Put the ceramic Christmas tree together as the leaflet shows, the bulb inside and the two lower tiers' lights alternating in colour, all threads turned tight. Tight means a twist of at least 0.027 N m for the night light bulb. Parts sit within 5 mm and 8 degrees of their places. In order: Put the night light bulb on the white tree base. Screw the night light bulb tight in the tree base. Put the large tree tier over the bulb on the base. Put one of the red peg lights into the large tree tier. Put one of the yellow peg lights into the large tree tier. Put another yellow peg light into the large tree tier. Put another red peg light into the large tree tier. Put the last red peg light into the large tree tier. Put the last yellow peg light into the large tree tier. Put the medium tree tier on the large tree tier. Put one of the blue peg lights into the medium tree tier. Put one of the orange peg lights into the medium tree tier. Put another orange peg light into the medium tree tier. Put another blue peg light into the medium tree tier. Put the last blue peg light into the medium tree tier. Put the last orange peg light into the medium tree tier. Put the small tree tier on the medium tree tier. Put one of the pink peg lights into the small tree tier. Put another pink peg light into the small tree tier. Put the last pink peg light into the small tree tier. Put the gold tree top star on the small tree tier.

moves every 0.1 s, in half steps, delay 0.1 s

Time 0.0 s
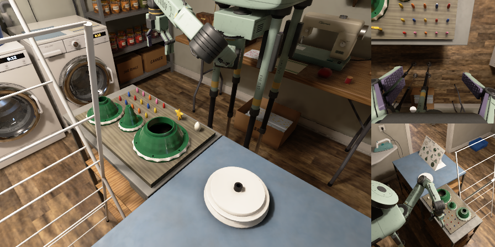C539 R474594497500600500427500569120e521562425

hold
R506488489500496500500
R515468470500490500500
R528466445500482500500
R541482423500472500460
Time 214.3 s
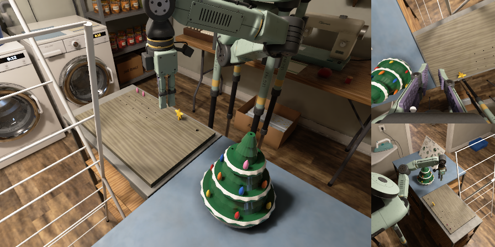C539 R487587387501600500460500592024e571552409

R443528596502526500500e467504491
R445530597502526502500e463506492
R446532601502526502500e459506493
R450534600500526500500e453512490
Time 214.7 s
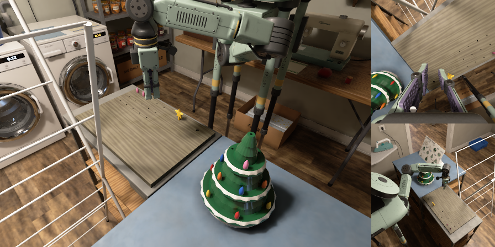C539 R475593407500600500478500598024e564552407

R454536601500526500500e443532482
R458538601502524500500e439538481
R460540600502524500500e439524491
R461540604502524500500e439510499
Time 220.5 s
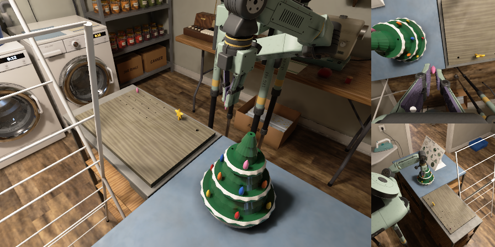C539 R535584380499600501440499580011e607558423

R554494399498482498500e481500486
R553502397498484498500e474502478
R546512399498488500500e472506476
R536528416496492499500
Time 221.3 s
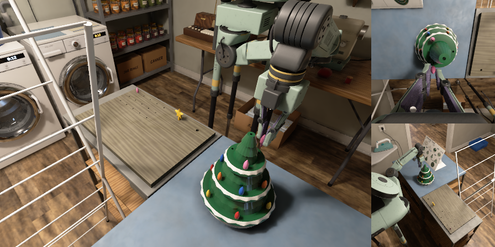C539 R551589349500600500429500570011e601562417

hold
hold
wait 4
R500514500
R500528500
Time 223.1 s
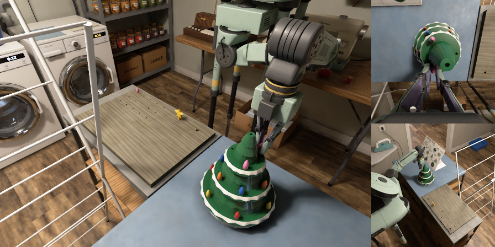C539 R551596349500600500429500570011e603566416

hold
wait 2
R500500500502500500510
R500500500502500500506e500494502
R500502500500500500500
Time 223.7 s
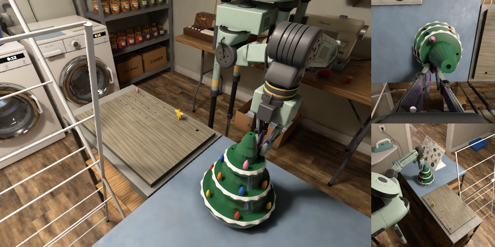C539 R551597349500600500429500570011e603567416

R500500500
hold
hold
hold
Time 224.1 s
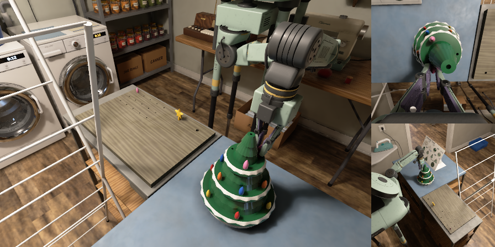C539 R551597349500600500429500570013e604566416

hold
hold
hold
R500476502
R496454507
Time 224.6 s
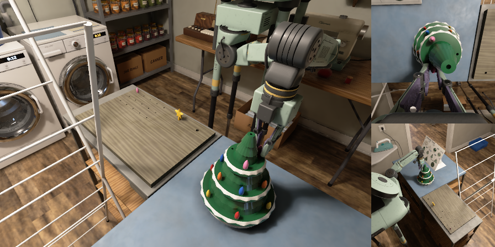C539 R551597349500600500429500570017e604566416

R479442530500506500500
R463450558500512500507e499472512
R448466581500520500500e508476518
R441480594500526500500e511486515
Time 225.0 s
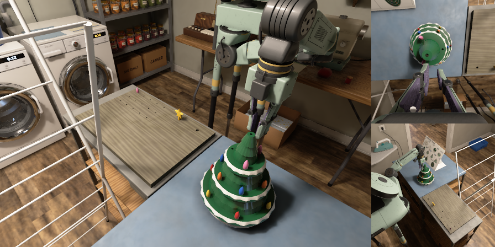C539 R546587357500600500433500574021e602561418

R436492597502530500500e509496508
R432500598502534500500e502498502
R432508596502536500500e497502497
R434510596502538500500e491504492
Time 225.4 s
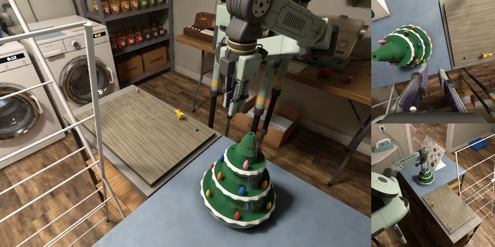C539 R533585377500600499451501587024e604559420

R433512594502540500500e484504486
R433514592502540500500e478504481
R434516590502540500500e472504478
R436518587504540501500e466504476
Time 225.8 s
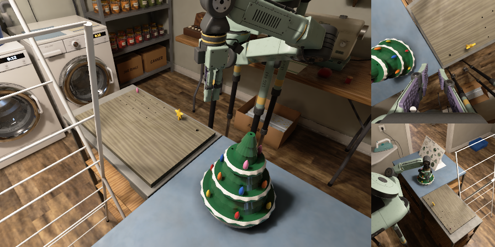C539 R520588396501600499476501597024e602560418

R437520585504542501500e460504475
R438520579502542500500e455504472
R440518579502542500500e449500473
R438520579502540502500e442500473
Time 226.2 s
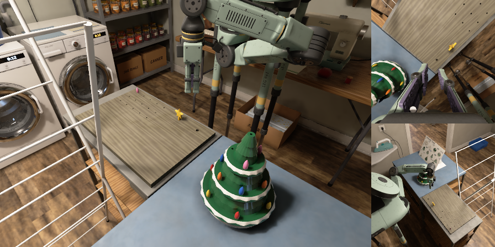C539 R507591413501600500505500600024e594560413

R438522579502540502500e436500474
R439522577502542500500e430500473
R441522575502540500500e425500476
R439524577502540500500e421498479
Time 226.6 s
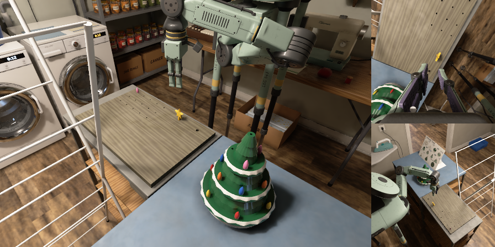C539 R495596430501600500534500594024e580559408

R436526578500540502500
R437528576500540502500
R436530578502540500500
R434530578502540500500e398502497
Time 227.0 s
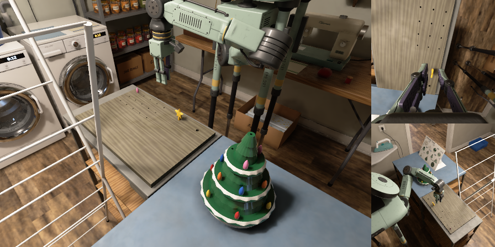C539 R482601446500600500559500581024e562559404

R429532581502540502500e394498506
R429536583500540502500e389500513
R428540581500538502500e388506519
R425542582502536502500e386512525
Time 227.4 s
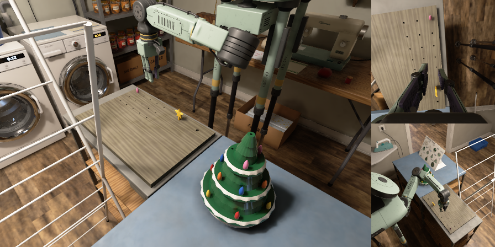C539 R468608463501600500580500560024e540559405

R428544579502532502500e393516530
R428550579502530502500e394520537
R429558575500526502500e399526540
R434564570500522502500e410530540
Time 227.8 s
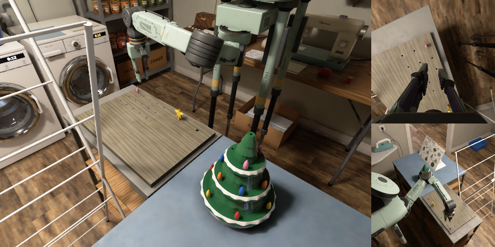C539 R453618480501600500591499541024e517561412

R450564551502514502500e434530531
R469558530502504502500
R485536511
hold
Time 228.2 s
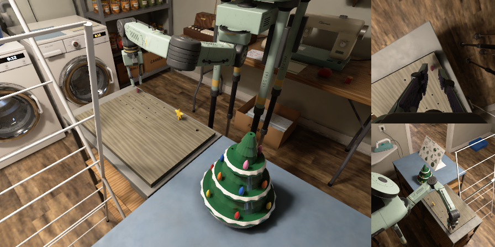C539 R445631489500600500594500533024e502567419

hold
hold
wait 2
R500500500
hold
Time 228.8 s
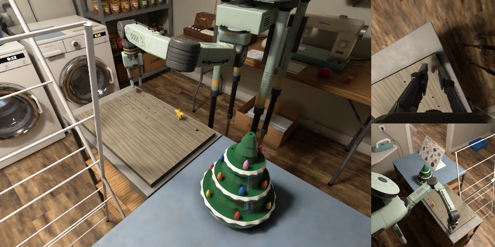C539 R444631489500600500594500533024e501568419

hold
R500514500
R500528500
R500532500
R500526500
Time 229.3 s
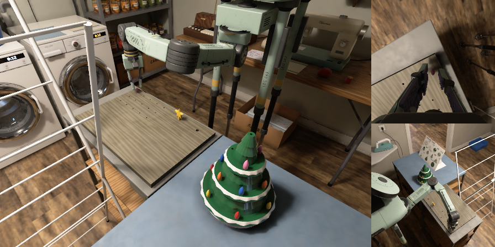C539 R444635489500600500594500533024e501570419

R500516500
R500506500500500500482
R500502500
R500502500
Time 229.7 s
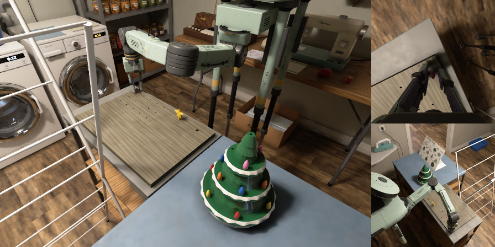C539 R444638489500600500594500533019e501572419

hold
hold
R500478498e503484503
R503454495e512472501
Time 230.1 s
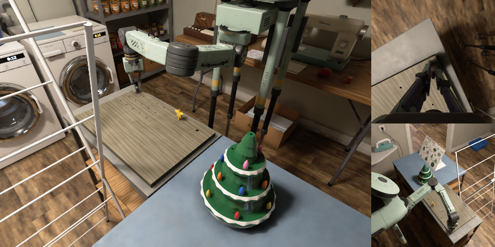C539 R444638489500600500594500533011e500572419

R516434475e533466489
R532430454
R545432432
R554442421
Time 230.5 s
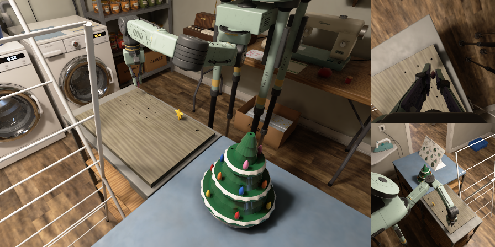C539 R448624483499600500594501533011e507566416

R558448412e595488459
R560454413e595490465
R558458412e597496470
R560462411e596504473
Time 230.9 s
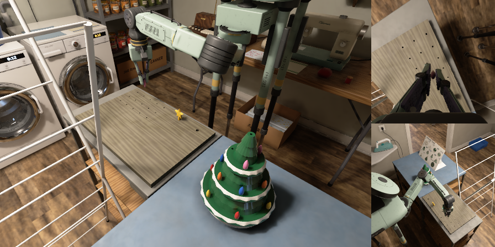C539 R460614465499600500594501533011e526564407

R561464407e597508478
R562466409e594510483
R560468409e590512489
R563468407e598494501
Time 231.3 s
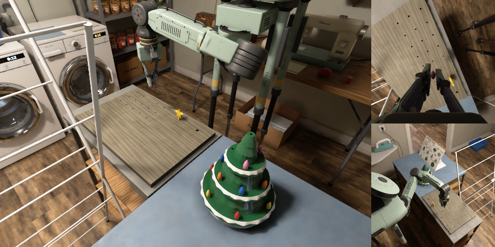C539 R472606446499600500594501533011e546565402

R563470407e598484511
R561470407e589490513
R561470407e584488518
R563472407e581482523
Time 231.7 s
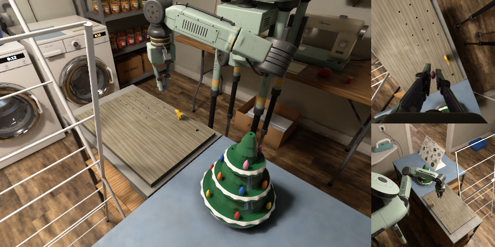C539 R485600427499600501594501533011e566564403

R563474407e571492521
R561476407e562488526
R563476405e559482529
R565476406e550486525
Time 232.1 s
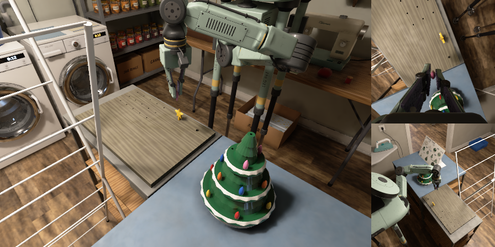C539 R497594408500600501594500533011e582562407

R563478405e538502514
R561482405e531492519
R561482407e526478524
R563482407e519484516
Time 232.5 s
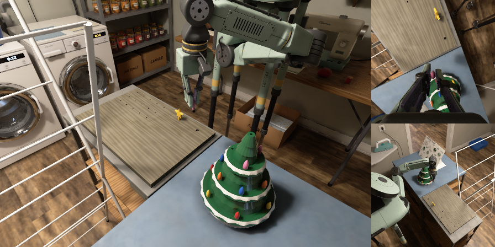C539 R510590388500600501594500533011e591561411

R564484403e511498506
R561490405e504506499
R563494405e499506496
R560498409e493506492
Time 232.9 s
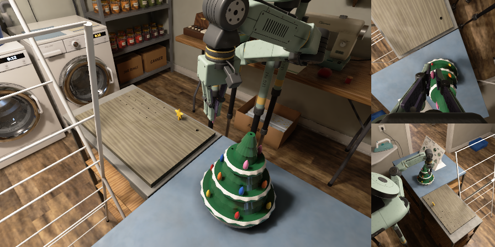C539 R523587368499600501594500533011e594560413

R551510425e493510492
R535520444e495512493
R517516469
hold
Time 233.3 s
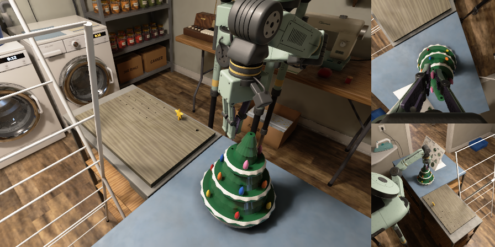C539 R533589354500600501594500533011e593562412

hold
hold
R500502500
hold
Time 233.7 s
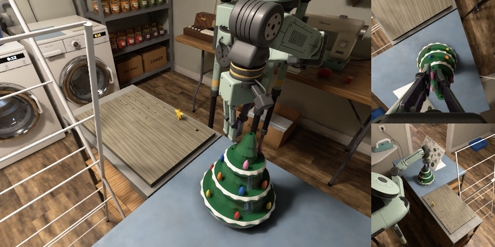C539 R533589353500600500594500533011e593562412

hold
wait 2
R500514500
R502528500
R502532500
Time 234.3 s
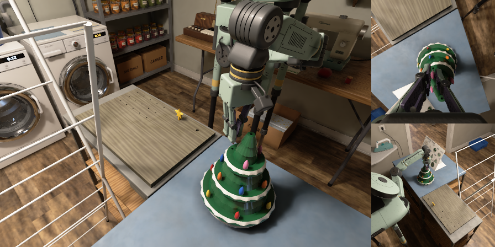C539 R533591353500600500594500533011e593562412

R500524500
R500514500
hold
hold
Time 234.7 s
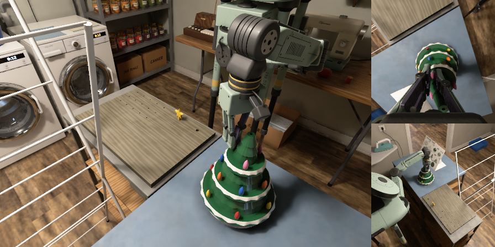C539 R533595353500600500594500533011e595566411

hold
R500508500e502492502
R500514500e505490505
R500512500e505494505
hold
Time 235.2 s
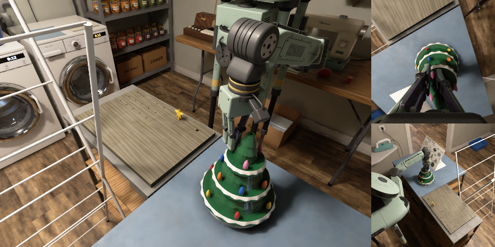C539 R533597353500600500594500533011e595565412

hold
hold
R500500500500500500510
R500500500500500500506
hold
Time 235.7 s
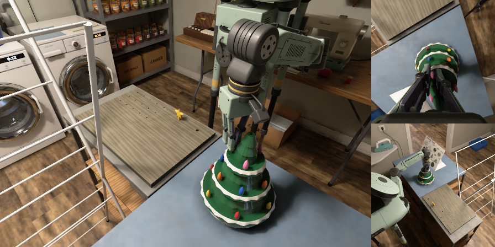C539 R533597353500600500594500533012e596564412

hold
hold
hold
R500480500
R496460507
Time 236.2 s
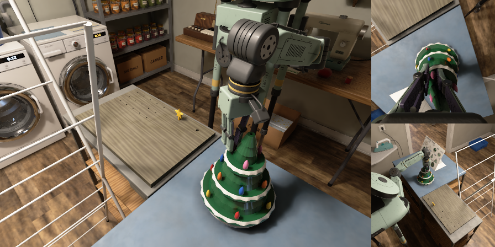C539 R533597353500600500594500533017e596564412

R485460532500498500500
R473478558500494500500e509480514
R462496580500490498500e519484518
R458510593500488500511e521490517
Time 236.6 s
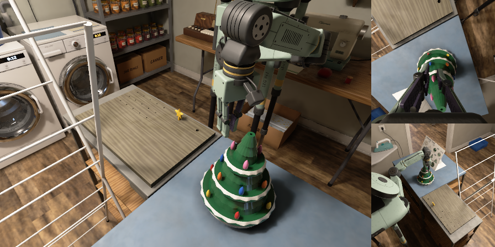C539 R529591361500600500593500536017e596561414

R454522599502484500500e519494514
R453528603502482500500e514496511
R454530599502482500500e509494508
R454532599502480500500e503494505
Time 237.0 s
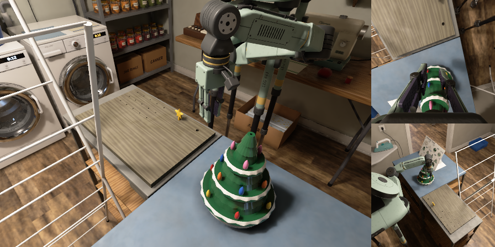C539 R520595382500600499589500546028e599559417

R455536597502478500500e497490503
R455540597502478500500e493488503
R455542595502480500500e487492495
R458542593502480502500e480516479
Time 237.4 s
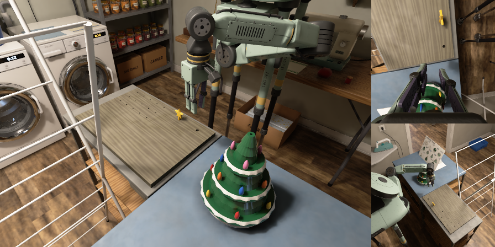C539 R511603402501600499581500559028e599557418

R456546593502482502500e473520474
R456548591502484500500e464526466
R458554589502484500500e453528463
R462558584502486500500
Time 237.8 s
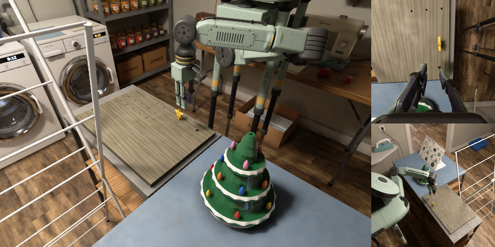C539 R503612421501600499573500569028e593559413

R470558565502492500500
R478548544
R489530522502498502500
hold
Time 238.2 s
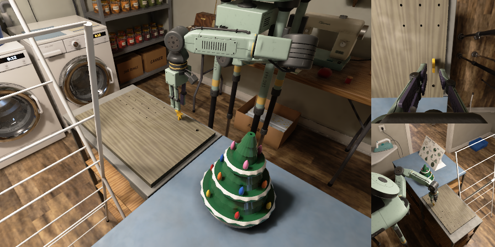C539 R497623433501600500569500572028e584562408

hold
R500500500
hold
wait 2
R502528500
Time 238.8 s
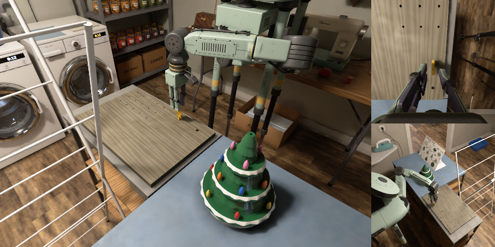C539 R497624433500600500569500573028e584563408

R502554498e497514495
R500562500
R500550500500500500472
R500530502
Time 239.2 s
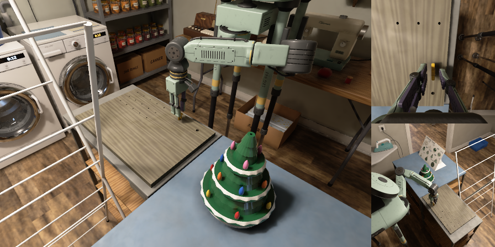C539 R497632433500600500569500573028e583565406

R500512500
hold
hold
hold
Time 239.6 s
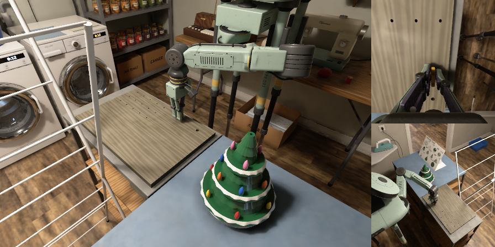C539 R497636433500600500569500573008e583567406

hold
hold
R502476498
R504452493
